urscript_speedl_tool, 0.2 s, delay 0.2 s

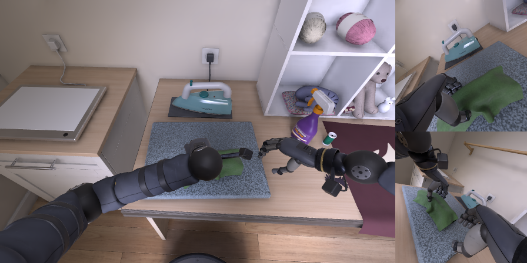R 220 504 297, -37 92 13, -58 -34 74, 43, tips 14 18 124, 21 76 125, 4 76 125, -13 77 122, -27 79 110. L 21 543 327, 4 100 7, 18 6 -98, 47, tips 16 -16 124, 21 -78 126, 4 -77 125, -13 -75 122, -28 -74 109. Base. Head 0 50. Camera 1368, 0 77 64, 100 0 0

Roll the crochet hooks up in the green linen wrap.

speedl(in_tool([0.000, 0.000, 0.000, 0.00, 0.00, 0.00]), a=5) # right
rq_move(141) # right
set_thumb([0.000, 0.000, 0.000]) # right
set_index([0.000, 0.000, 0.000]) # right
set_middle([0.000, 0.000, 0.000]) # right
set_ring([0.000, 0.000, 0.000]) # right
set_little([0.000, 0.000, 0.000]) # right
speedl(in_tool([0.004, -0.051, -0.021, 0.21, 0.00, 0.08]), a=5) # left
rq_move(170) # left
set_thumb([0.000, 0.000, 0.000]) # left
set_index([0.000, 0.000, 0.000]) # left
set_middle([0.000, 0.000, 0.000]) # left
set_ring([0.000, 0.000, 0.000]) # left
set_little([0.000, 0.000, 0.000]) # left
set_base([0.000, 0.000, 0.00])
set_head([0.00, 0.00])
